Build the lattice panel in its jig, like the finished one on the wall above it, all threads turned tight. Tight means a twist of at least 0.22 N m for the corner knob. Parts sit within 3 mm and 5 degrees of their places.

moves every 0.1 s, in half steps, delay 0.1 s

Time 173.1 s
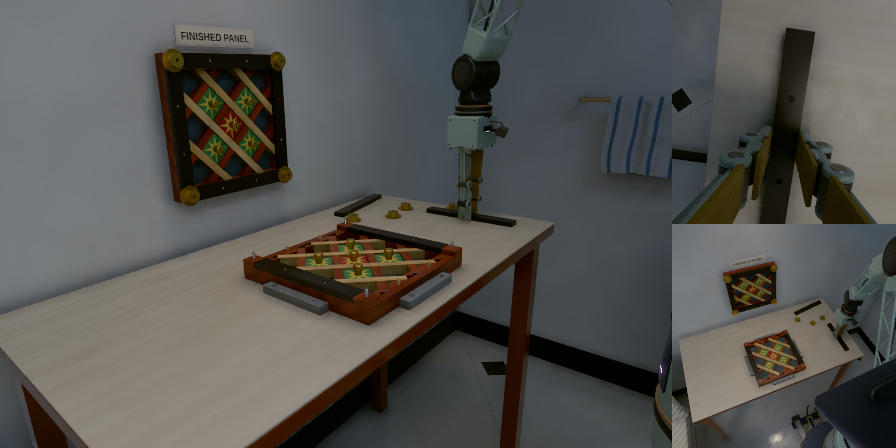C517 R585582549500600500434500425029e610395497

R497416488500496500500
R488412477500490500500
R473434447500478500500
R459466419498466499500
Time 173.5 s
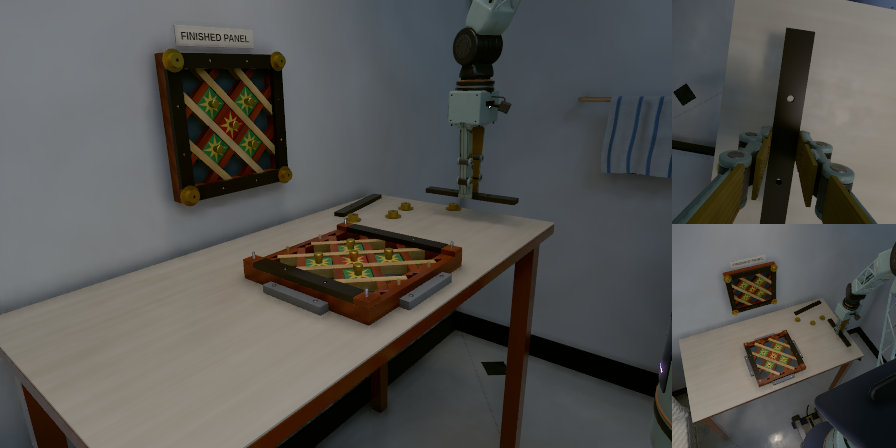C517 R584566546499600501438500422029e615386486

R451492402498460499500
R450498400496460498500
R450500400496458500500
R450500400496458500500
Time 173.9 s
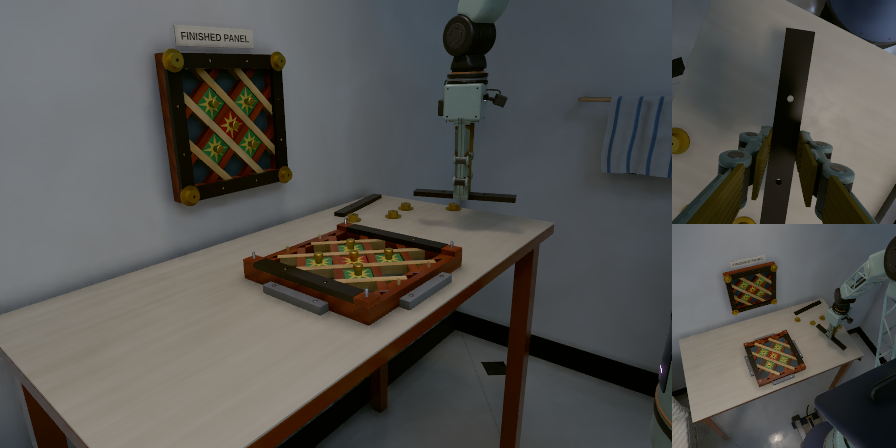C517 R575563528501600502459502409029e610380472

R450502398495458502500
R450502398495458502500
R450502400497458503500
R450500400495458502500
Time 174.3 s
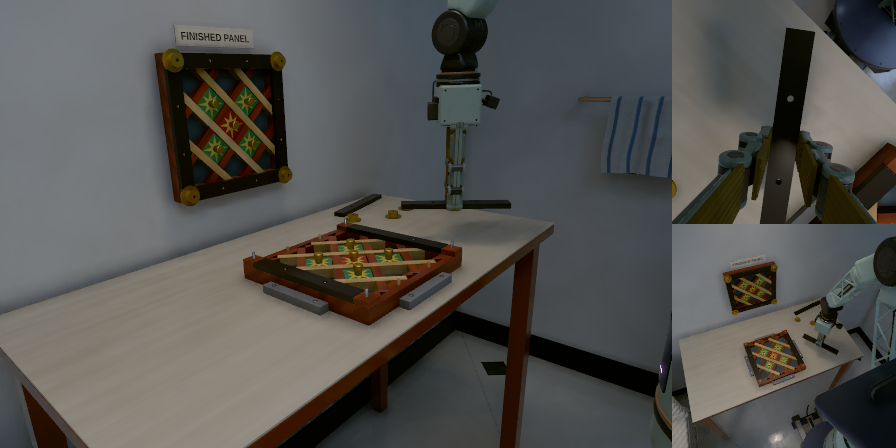C517 R564563508501600502488502401029e604377461

R450500400495458502500
R450500400495458502500
R450502400495460502500
R450502398495460502500
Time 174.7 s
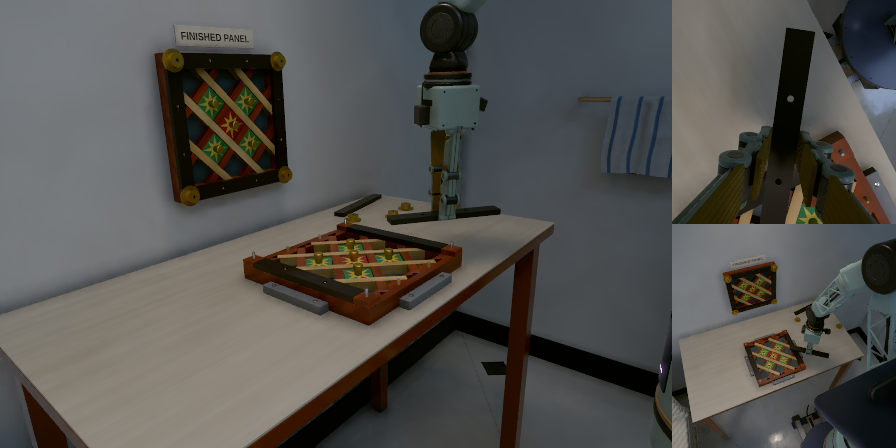C517 R553563484501600502522502402029e598376449

R450502398495458502500
R450500400496458500500
R450500400495458502500
R450502400493458501500
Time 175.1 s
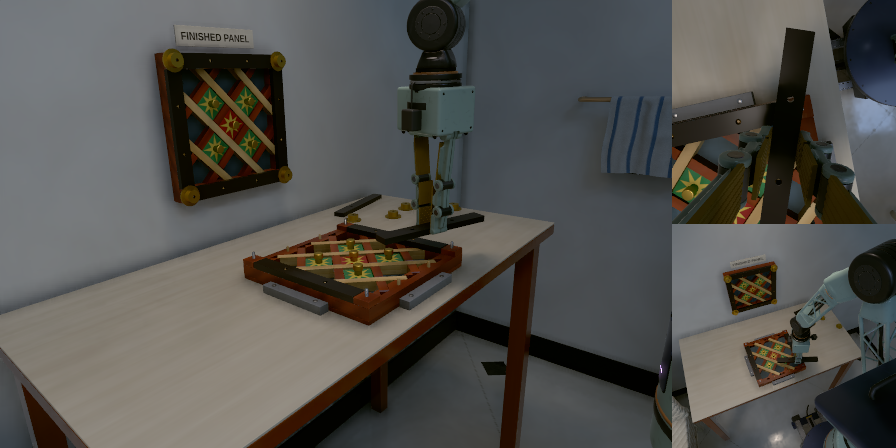C517 R543563466501600503546502411029e592375438

R451508401493460501500
R453514408495462502500
R468528434495472502500
R481536463495486502500
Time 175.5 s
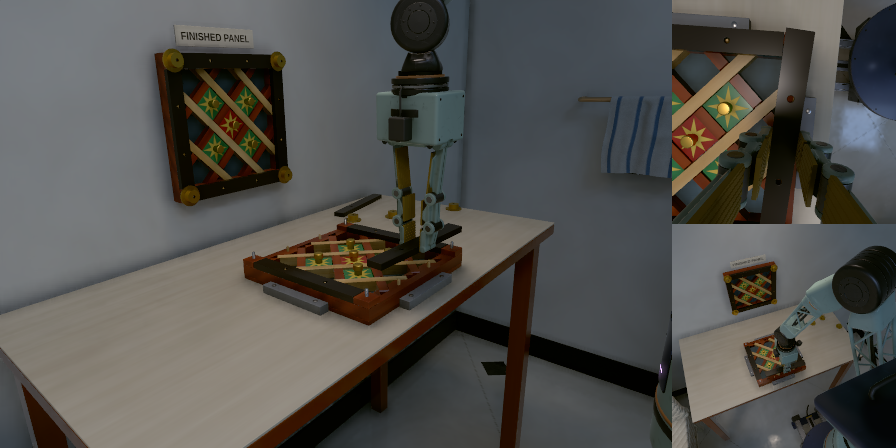C517 R533565446501600502570501428029e586376427

R492528488
R499510497496498500500
R500500500
hold
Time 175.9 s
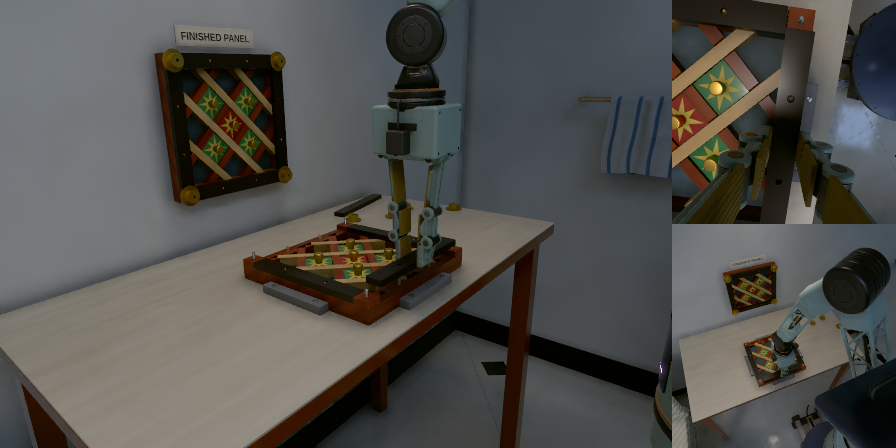C517 R531570441500600500574500433029e580379427

hold
hold
R500508500
R500514500
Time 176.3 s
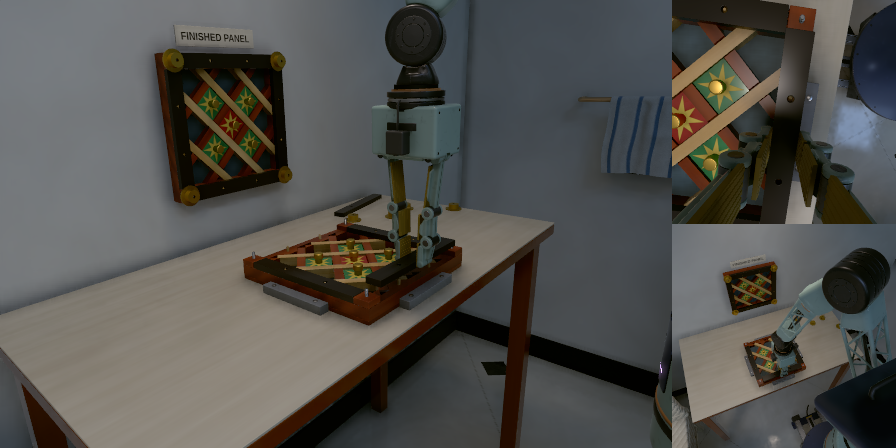C517 R531570441500600500575500434029e580379427

R500518500
R500516500
R500518500
R500520500
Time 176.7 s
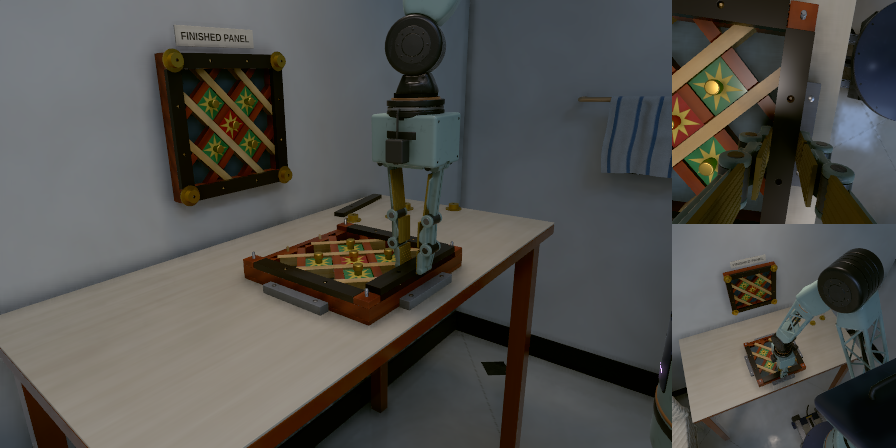C517 R531573441500600500575500434029e577380428

hold
R500504500
hold
hold
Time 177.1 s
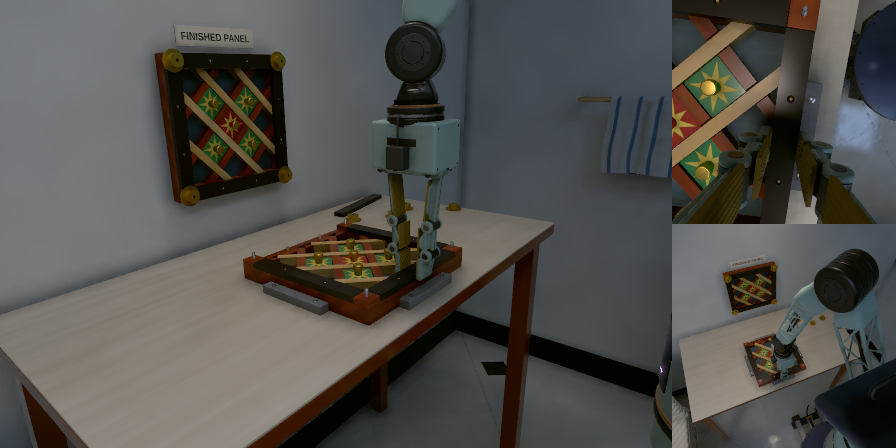C517 R531575441500600500575500434029e574382428

R500500500500500500511
hold
hold
hold
hold
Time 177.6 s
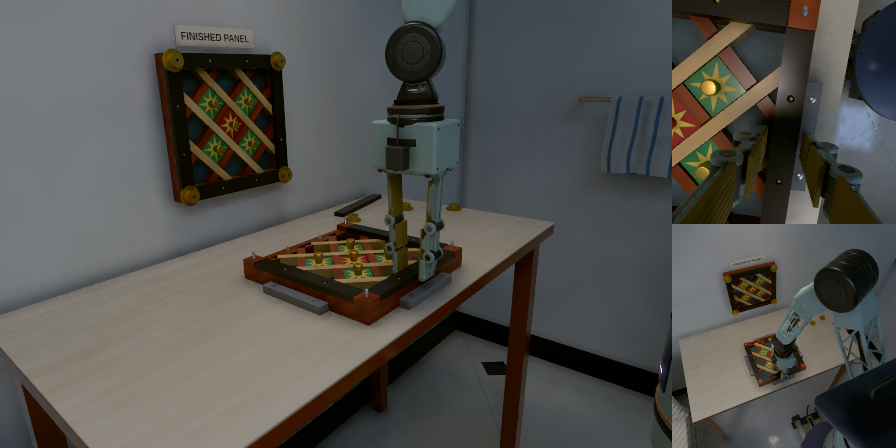C517 R531575441500600500575500434040e574382428

hold
R499474502
R499450508
R498436536
R491444566500498500503
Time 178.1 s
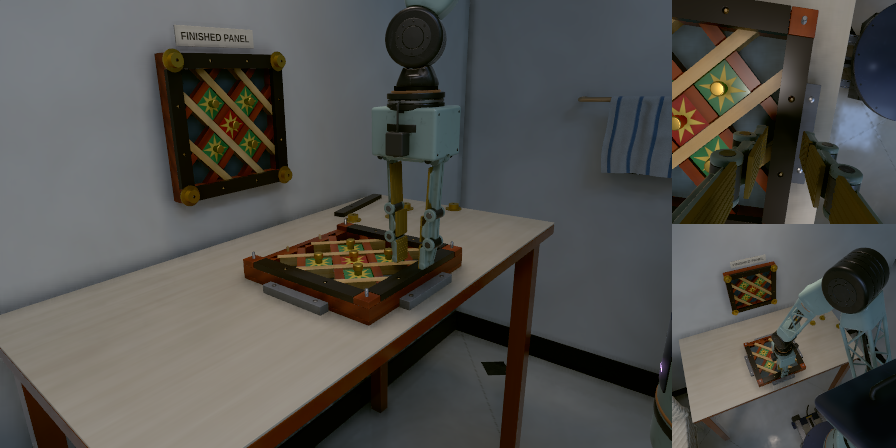C517 R531569443500600500575500434040e579379427

R488466593500496500500
R487488606501496498500
R486502614501496498500
R484500613503496499500
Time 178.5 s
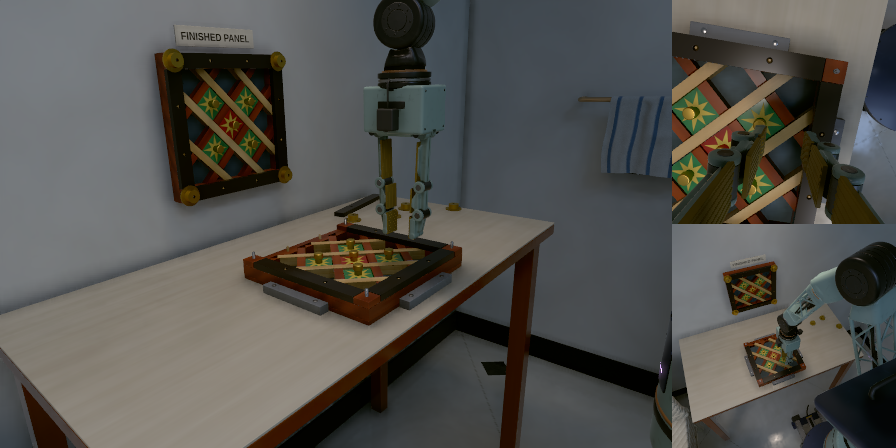C517 R528563462500600499576499435043e586377435

R486500614504496500500
R486502614504496500500
R485502616504496500500
R486502614504496500500
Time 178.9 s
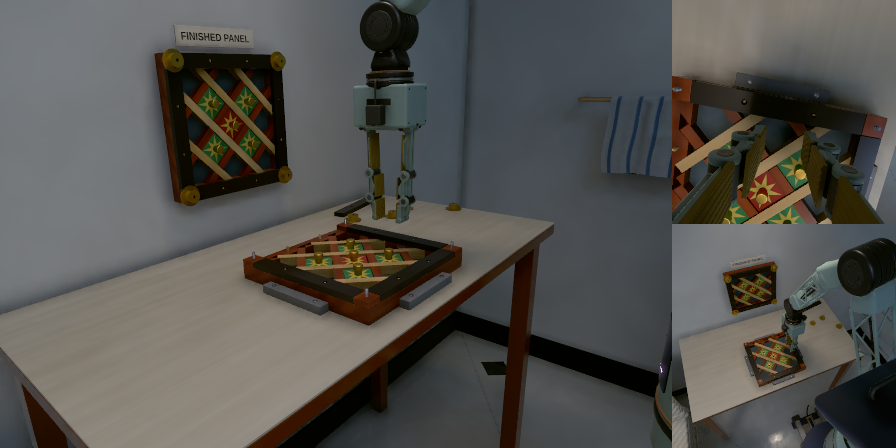C517 R526562482500600498578498438043e584382448

R486502614506496501500
R485502616506496502500
R486502614504496502500
R486502614504496500500
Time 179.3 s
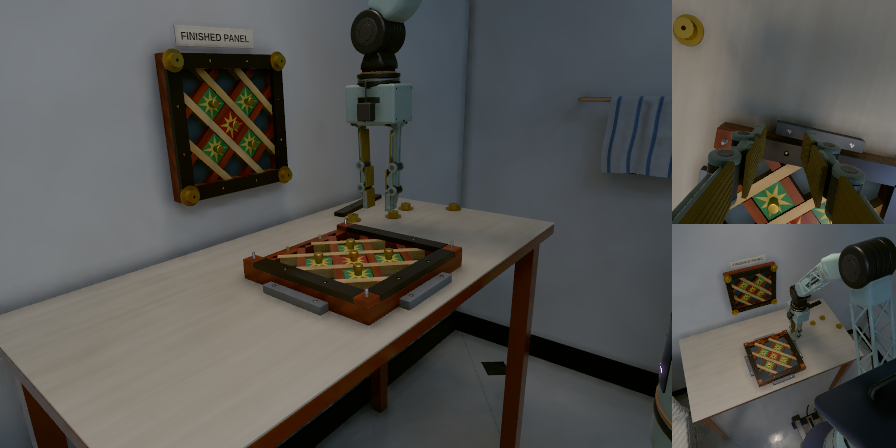C517 R522562508500600498580499440043e582387461

R486502614504496500500
R486502614506496501500
R486504614506496502500
R484502613504496502500
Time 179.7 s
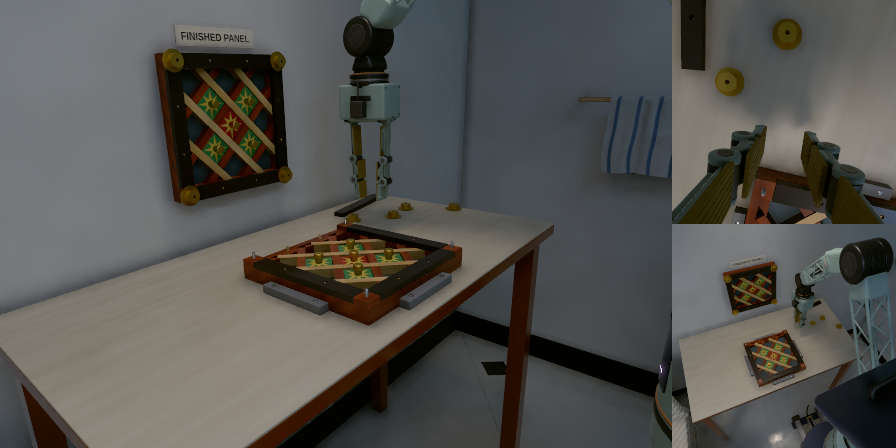C517 R520562528501600498582498442043e581394473

R486504614504496502500
R486502614504494500500
R487502612
R486504614504496502500
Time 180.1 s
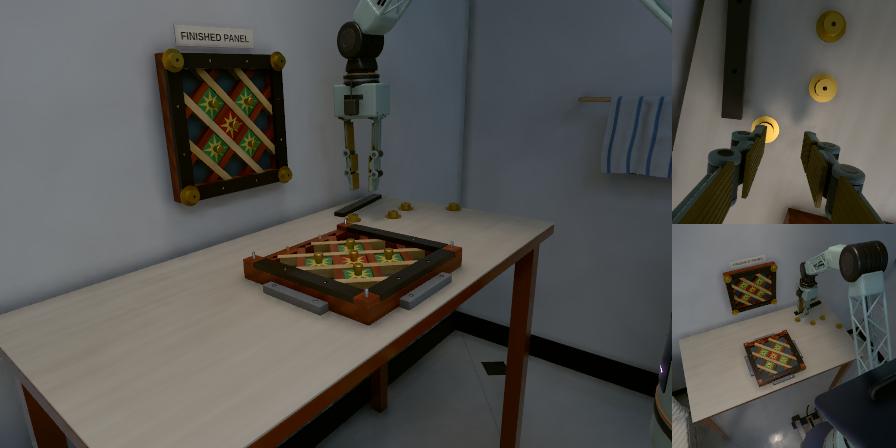C517 R517562551501600498584498445043e579403486

R487508612506496502500
R488514604506496502500
R490526574
R494534545504498502500
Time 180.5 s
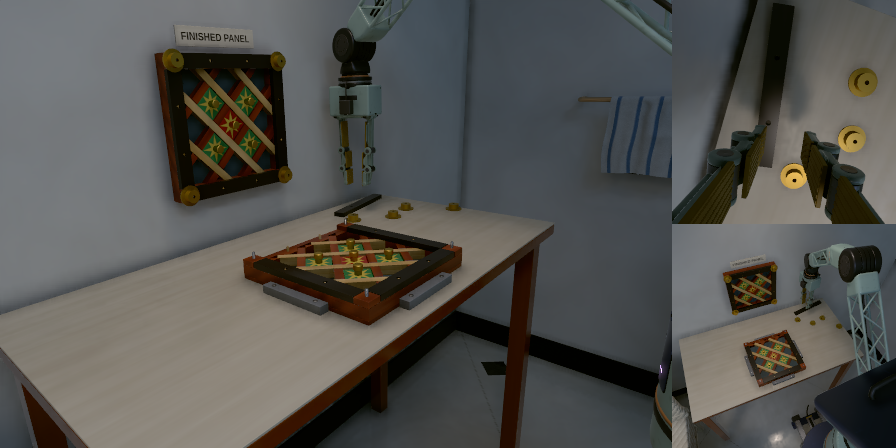C517 R514564576501600498585499448043e577414499

R497526518
hold
R500500500
hold
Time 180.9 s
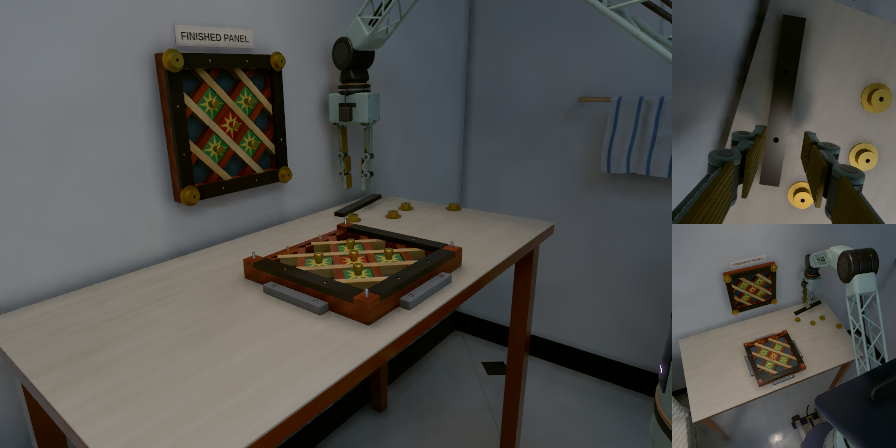C517 R514568580500600499586499449043e576419503

hold
hold
R497518501504502506500
R497538503507502509500
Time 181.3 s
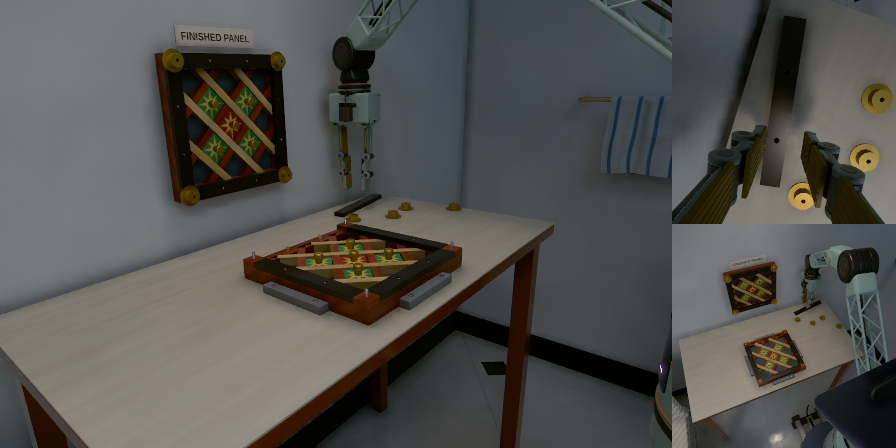C517 R514568580500600500586500449043e576419503

R496550505507502509500
R497552503505500509500
R497544503
R497536501
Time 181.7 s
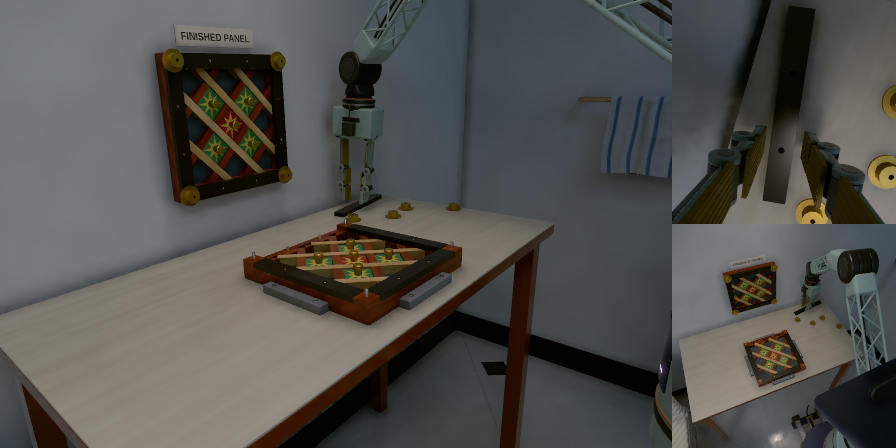C517 R513577580494600504585507448043e576420504

R497518501
R500506500
hold
R500500500500500500460
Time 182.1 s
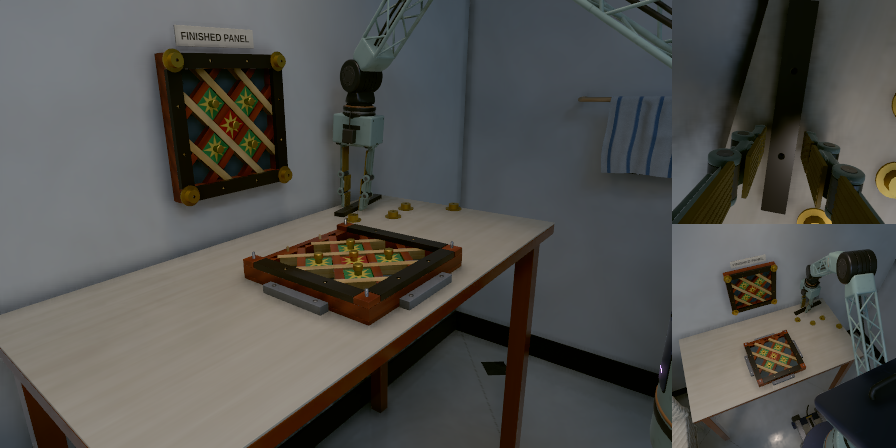C517 R512582580493600504585508448043e575423506

R500500500500500500460
R500500500500500500460
R500500500500500500463
hold
